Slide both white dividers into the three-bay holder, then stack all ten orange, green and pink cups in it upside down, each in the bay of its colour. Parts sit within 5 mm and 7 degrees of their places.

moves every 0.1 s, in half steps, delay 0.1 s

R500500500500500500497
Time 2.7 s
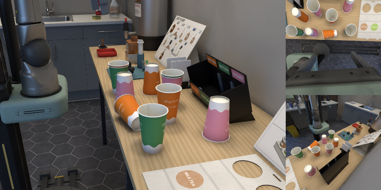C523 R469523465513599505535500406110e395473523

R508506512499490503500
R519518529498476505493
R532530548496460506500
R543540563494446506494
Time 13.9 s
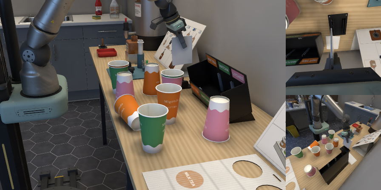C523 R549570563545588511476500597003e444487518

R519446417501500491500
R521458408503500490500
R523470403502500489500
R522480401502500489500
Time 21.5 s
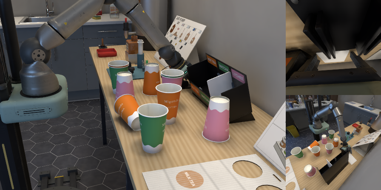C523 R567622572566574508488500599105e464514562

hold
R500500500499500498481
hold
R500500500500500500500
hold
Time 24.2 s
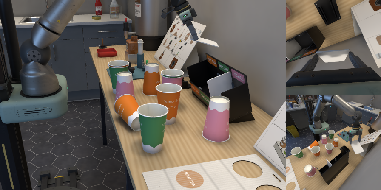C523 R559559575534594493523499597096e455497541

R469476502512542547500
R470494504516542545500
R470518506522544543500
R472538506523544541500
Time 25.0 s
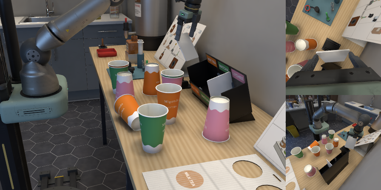C523 R546570578478593528578500562096e472514536

R481550511540544528500
R481550511540544524500
R482548510543542519500
R486550509541540515500
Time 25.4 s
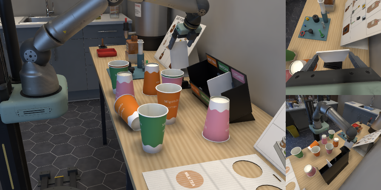C523 R542579580476577559593499538096e472512523

R491550505527530510500e498502448
R497546503512514504500
R500530500505506502500
hold
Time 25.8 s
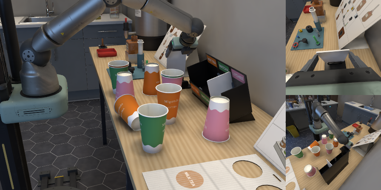C523 R541588581482567572597500524096e472513515

hold
hold
hold
R499506503
R499510503499498498500
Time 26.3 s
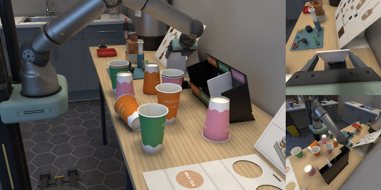C523 R541589581482567572597500524096e472513515

R500512500
R500510500
R500512500
R500516500
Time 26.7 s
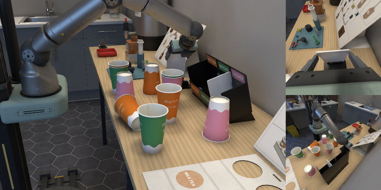C523 R541590581482567572597499525096e473514515

R500500500
hold
hold
hold
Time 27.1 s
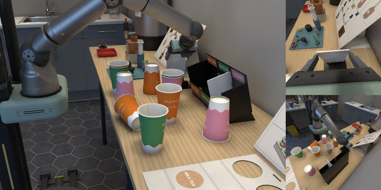C523 R541590581482568572597499525096e472514515

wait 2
R500494500
R500488500
R500490500
hold
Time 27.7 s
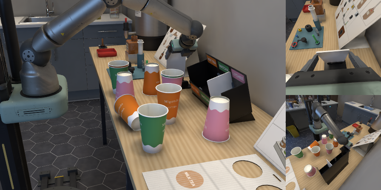C523 R541588581482568572597499525096e472513515

hold
hold
R500504500
R502508499
R502512499501500502500
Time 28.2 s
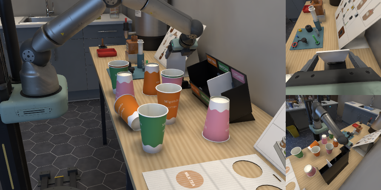C523 R541589581482567572597499525096e472514515

R502512499
R500510500
R500510500
R500510500
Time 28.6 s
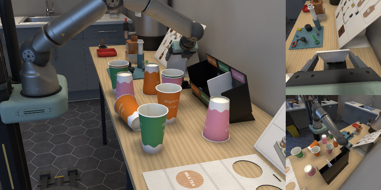C523 R541592581482567572597500525096e473515515

R500510500
R497512499
R500512500
R500510500
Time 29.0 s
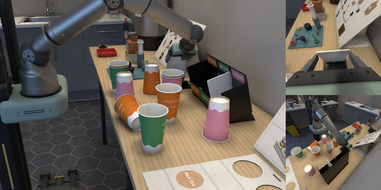C523 R541594581482567572597500524096e474516515

R500510500
R500508500
hold
R500500500
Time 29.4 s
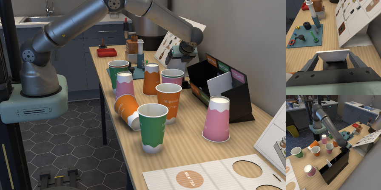C523 R541596581482567572597500525096e474517515

hold
hold
R500500500500500500514
hold
hold
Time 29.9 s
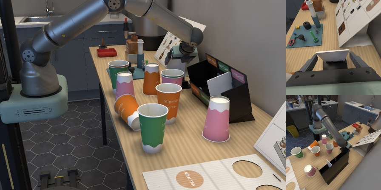C523 R541596581482567572597500525110e474517515

hold
hold
hold
R501478491
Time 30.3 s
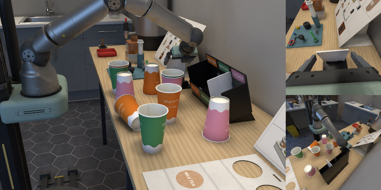C523 R541596581482567572597500525110e474517515

R504456482499500498495
R503440473495492498500
R500440475486482496488
R493460486478468493500
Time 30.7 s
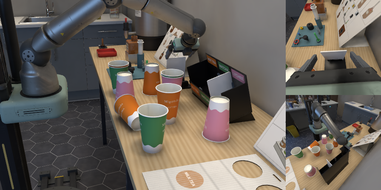C523 R542583576477573565594499534093e472513516

R485486495470454487489
R487504500469448483500
R486506503470448481488
R488506502471448476500
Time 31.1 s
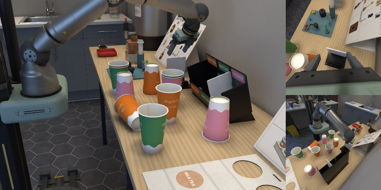C523 R539583576469588535574499567070e473514527

R489506504474448473489
R491506505477448472500
R493504505479448469489
R496502506482448468500
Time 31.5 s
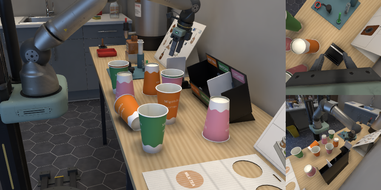C523 R537584576479597511546499589048e468508535

R496502508486450467491
R497504510492450465500
R496502512494448464492e457456492
R496504512497450463500
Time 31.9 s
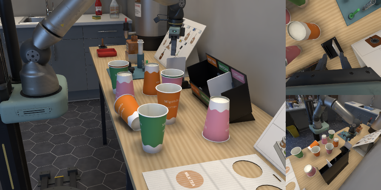C523 R536585579504600500507500600031e459499536

R498504513501454466500
R498502511501462474500
R497504510502474482500
R499502504503486490500
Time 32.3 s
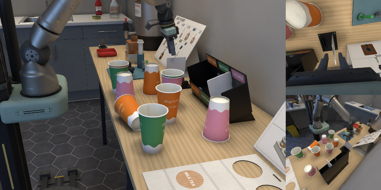C523 R536586581524597505478500597031e452492534

hold
hold
hold
R502518499500500500494
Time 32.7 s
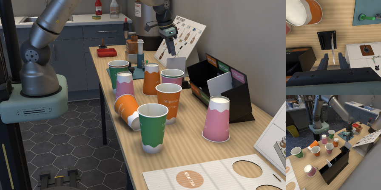C523 R536586581525596507476500597031e451492533

R506536500500500500489
R510542503
R510540503500500500496
R509536501
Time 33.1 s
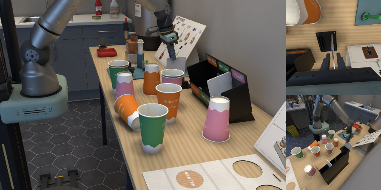C523 R538595582525597507476500597016e455495535

R507528502
R503516501
R502506499
hold
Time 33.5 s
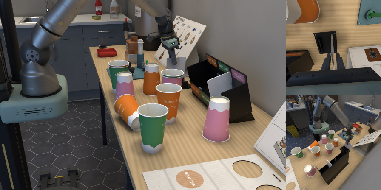C523 R539598582525597507476500597016e457497535

hold
R500500500500500500484
hold
hold
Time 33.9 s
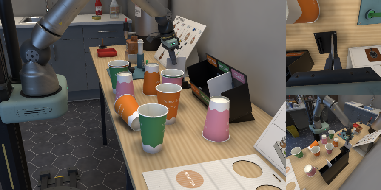C523 R539598582525597507476500597003e457497535

hold
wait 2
R498478507
R496456514
R495438521500500500500
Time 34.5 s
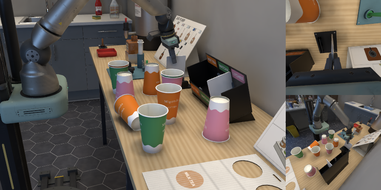C523 R538592583526597504476502597003e456496536

R494432525
R494430525
R496428518
R497430520
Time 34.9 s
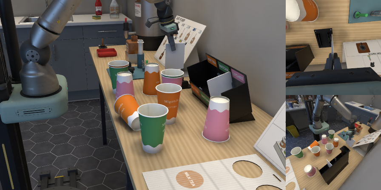C523 R537576588525597506476500597003e451492536

R497430520
R497430520
R496432512
R503452471501500496500
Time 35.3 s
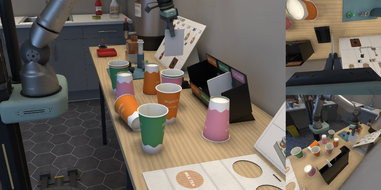C523 R536562591525597506476500597003e448490538

R513474430503500490500e475478458
R519488404504500488500
R519496398504500488500
R517498399502500487500
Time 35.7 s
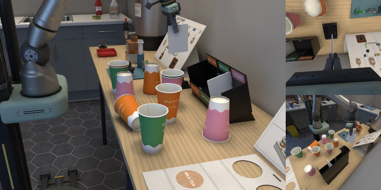C523 R540559570534593509476500597003e441485528

R517496397502500487500
R517496397504502488500
R518498396504502488500
R519502398502500487500
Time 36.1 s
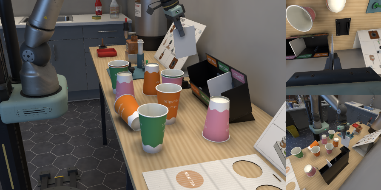C523 R544558547543589511476499597003e435482520

R519502398502500487500
R519504398502500487500
R522510405502500487500
R533532442
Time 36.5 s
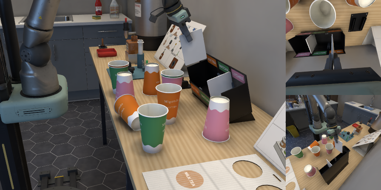C523 R548560527551585512476500597003e433482512

R543552478501500497500
R542556500
R529542505
R515520507
